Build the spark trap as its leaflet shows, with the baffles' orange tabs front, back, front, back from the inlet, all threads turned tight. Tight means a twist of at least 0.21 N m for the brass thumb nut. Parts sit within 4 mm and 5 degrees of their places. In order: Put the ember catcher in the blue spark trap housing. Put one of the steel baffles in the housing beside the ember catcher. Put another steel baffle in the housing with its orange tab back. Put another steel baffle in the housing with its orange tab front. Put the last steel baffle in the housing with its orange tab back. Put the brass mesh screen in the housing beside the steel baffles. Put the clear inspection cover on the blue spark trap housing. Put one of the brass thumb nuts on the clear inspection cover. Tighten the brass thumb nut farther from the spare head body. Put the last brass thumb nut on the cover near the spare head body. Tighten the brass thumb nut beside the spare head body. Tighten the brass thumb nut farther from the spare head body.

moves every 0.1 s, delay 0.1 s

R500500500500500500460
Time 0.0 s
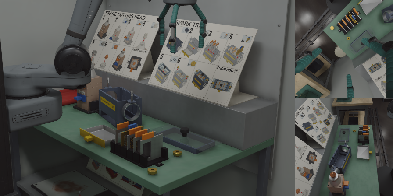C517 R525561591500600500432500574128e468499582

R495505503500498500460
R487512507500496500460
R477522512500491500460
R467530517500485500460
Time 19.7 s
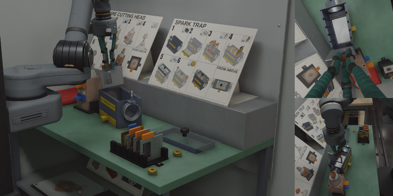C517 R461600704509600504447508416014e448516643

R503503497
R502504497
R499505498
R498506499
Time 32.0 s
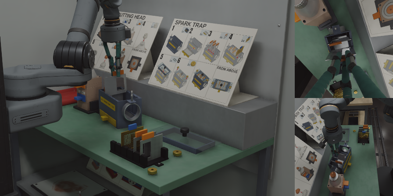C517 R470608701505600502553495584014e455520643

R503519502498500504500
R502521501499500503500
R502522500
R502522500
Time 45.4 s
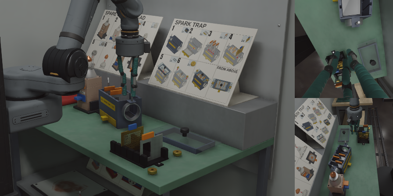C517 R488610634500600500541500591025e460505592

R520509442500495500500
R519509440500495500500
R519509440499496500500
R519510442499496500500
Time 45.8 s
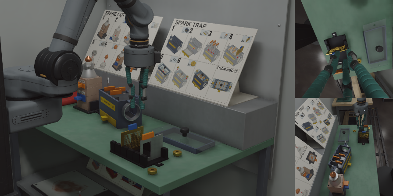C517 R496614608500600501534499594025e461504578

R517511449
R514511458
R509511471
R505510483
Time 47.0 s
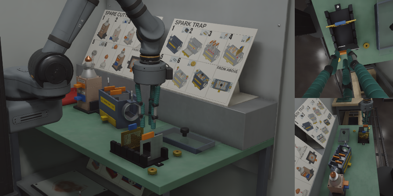C517 R503622588500600500531500595025e466506570

R499525500e510513504
R500522500
R499513499
hold
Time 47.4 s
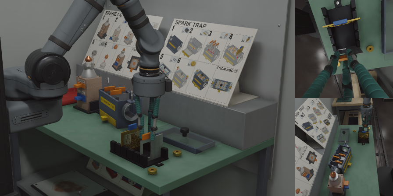C517 R502631588499600500530500595025e470511571

hold
hold
R500500500500500500475
hold
hold
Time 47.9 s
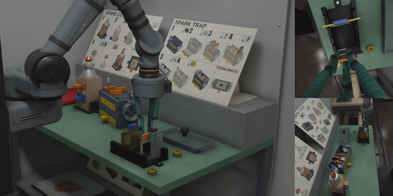C517 R502631588500600500530500595021e470511571

hold
hold
hold
R500498500
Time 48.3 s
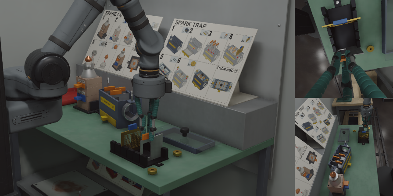C517 R502631588500600500530500595014e470511571

R500488500
R500476501
R499465501
R499460503500499500500
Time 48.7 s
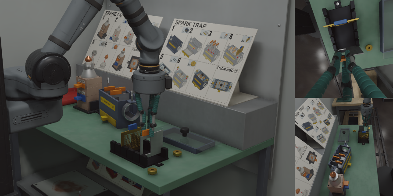C517 R502624588500600500530500595014e465507569

R498463508500493500500
R497469513500487500500
R496474521500482500500
R494477528500477499500
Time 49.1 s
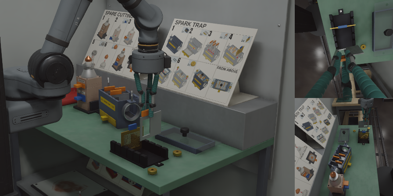C517 R501609592501600501517499598014e458502568

R491480535500471499500
R490483540500466499500
R490487543500463499500
R490490543500460498500
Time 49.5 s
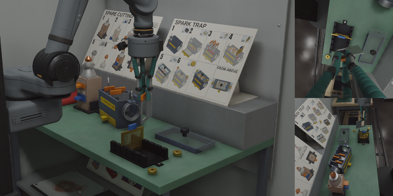C517 R498601608502600501472500596014e456501575

R490491543500459498500
R489491542500458499500
R490491542500457498500
R490491541500457498500
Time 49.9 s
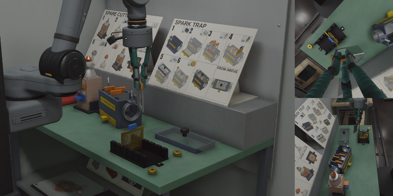C517 R493597626504600502421502561014e456501584

R490491541499457498500
R490492541499458498500
R490492542499458497500
R489491543499458497500
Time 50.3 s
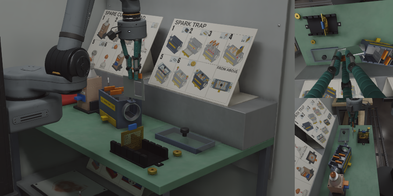C517 R489593645506600503400506501014e457502595

R489491543498459497500
R489491544498461497500
R489494546498464497500e500512533
R489496546499467498500e500512534
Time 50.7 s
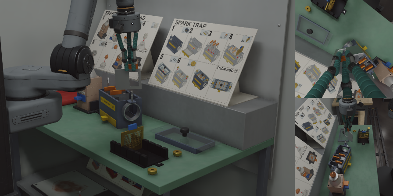C517 R484590664508600504417509444014e457505609

R490502540499473498500
R492507534500480498500
R493513526500487498500
R495517519500493499500
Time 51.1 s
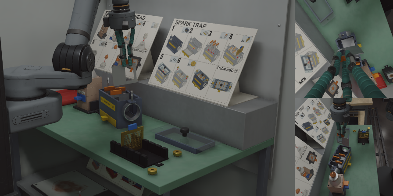C517 R480592681509599504443509418014e456510622

R498520511
R499520506
R499513501
hold
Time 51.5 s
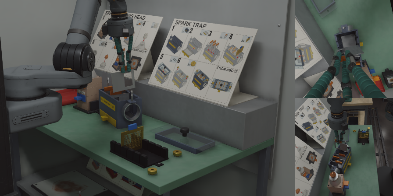C517 R479600685510599504447509416014e457513626

hold
R500499500
hold
R499500500500499500500
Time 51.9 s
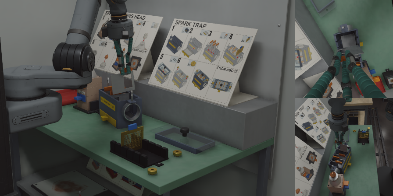C517 R479600685510599505447509416014e457512626

R497501499501499500500
R497503498
R499504499
R499505500
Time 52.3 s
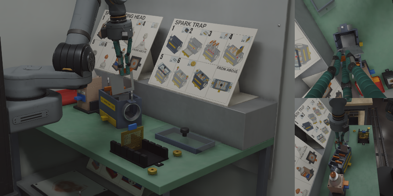C517 R478601685510599506447510416014e456512626

R498506500
R497505498
R498505498
R500506499500500501500
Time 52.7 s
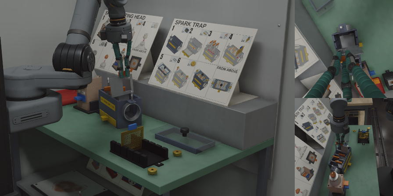C517 R477604684510599506447510416014e456513626

R501507500499500502500
R502510501498500504500
R503512502497500505500
R503517502497500505500
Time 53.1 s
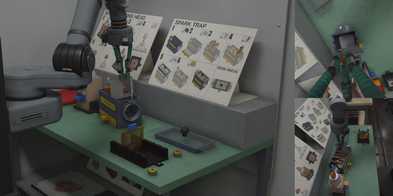C517 R478608685506600504447507415014e459516629

R502521502498500504500
R501523501499500503500
R501522500
R500519500
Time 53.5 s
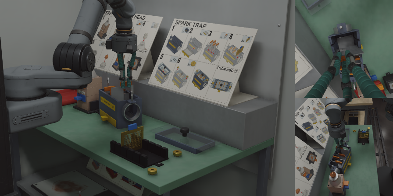C517 R479617685500600501447501415014e462521633

R500517500
R500512500
R500508500e501506500
Re501506500
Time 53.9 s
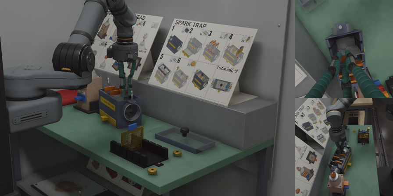C517 R479624685500600501447501415014e463523635

hold
hold
hold
R500500500500500500511
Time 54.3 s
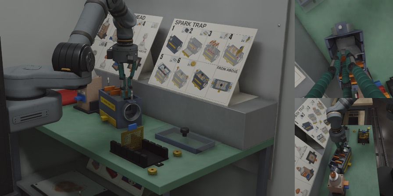C517 R479624685500600501447501415014e463524634

hold
hold
hold
R500494500
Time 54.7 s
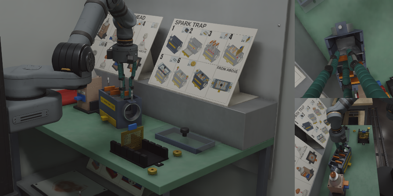C517 R479624685500600501447501415025e463524634

R500484500
R500474499
R500469496
R501470491499499500500
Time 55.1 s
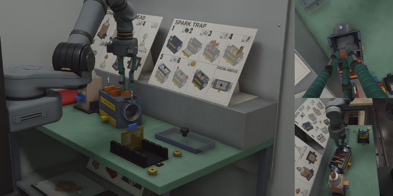C517 R479614685500600502447502415025e462519632

R503476485499498500500
R504483476
R504489467500497500500
R506495457500496500500
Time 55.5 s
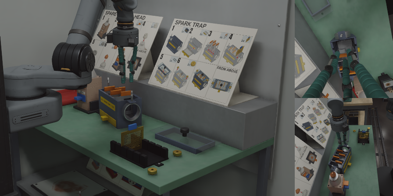C517 R481606675501600501450502414025e461513622

R507501448499495501500
R508507442499494501500
R509510439499493501500
R509511438499493501500
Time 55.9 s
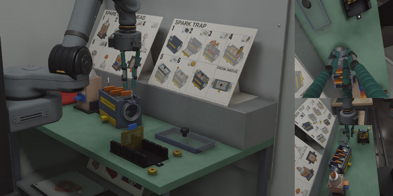C517 R484608651500600501458501409025e460507603

R508511439499493500500
R508512439499493500500
R508512440499494501500e497498462
R508513443499496501500
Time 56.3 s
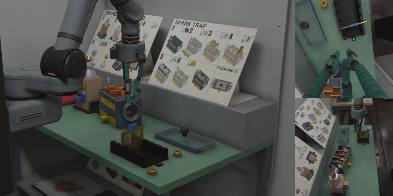C517 R488614625500600501467501406025e459504586

R507513449499497500500
R505513462
R504513477
R502510488
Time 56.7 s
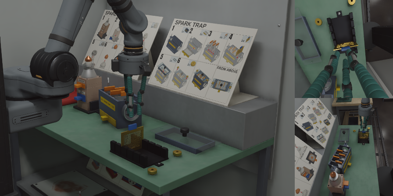C517 R490619608500600501470501405025e459504578

hold
hold
hold
hold
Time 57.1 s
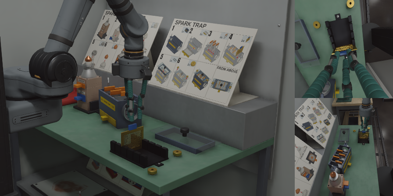C517 R490620606500600500470500405025e460505578

hold
R500511500
R499522500500501500500
R499525500
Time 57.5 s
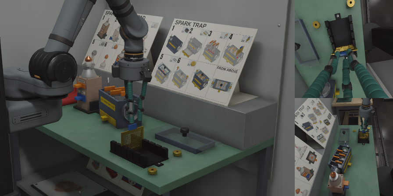C517 R490625606500600500469500405025e462507580

R500521500
R499513500
hold
hold
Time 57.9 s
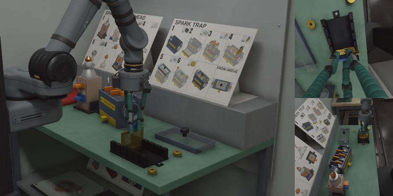C517 R490631606500600500469500405025e465509583

hold
R501500500500500500475
hold
R500500500
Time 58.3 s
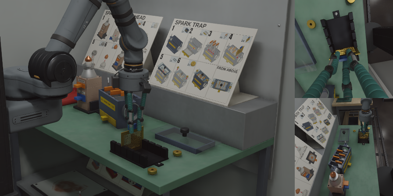C517 R490631606500600500469500405017e465509583

hold
hold
hold
R500497500
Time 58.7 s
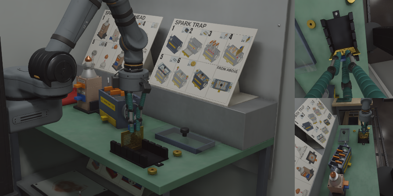C517 R490631606500600500469500405014e465509583

R500487500
R500475500
R500465501
R500459504500501500500
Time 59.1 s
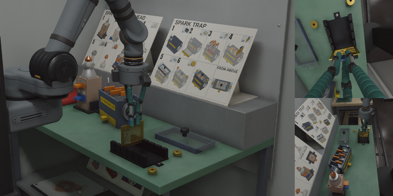C517 R490622607500600500469501405014e460505579

R499461510500502500500
R497465519500502499500
R495469531500503499500
R493471543500505499500
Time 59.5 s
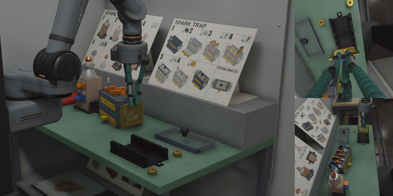C517 R489606614502600501466502406014e454500577

R492475554501506498500
R491478561502507498500
R490481564502507498500
R490482565502507497500
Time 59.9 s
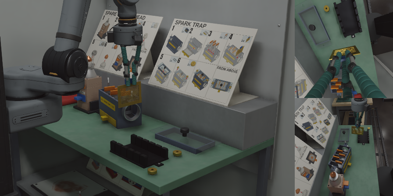C517 R485596639504600502456504410014e455501590

R490485563502506497500
R490487562503506497500e501511541
R491494554503505498500
R493503544502503499500
